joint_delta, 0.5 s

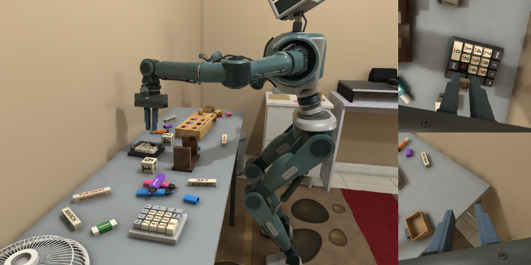R joints 30 41 -6 98 -100 83 -37, 535 -266 144, 43 63 -64, 82 -57 0, 29. L joints 84 55 -84 69 -102 92 97, 540 452 102, 1 15 -99, 99 -10 -1, 15. Torso joints 329. Base. Camera 163 1322 426, 21 -91 -35, -98 -22 0

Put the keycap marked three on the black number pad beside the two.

R499500500500500499499500 L465499471469504433482495 T501 B500500500
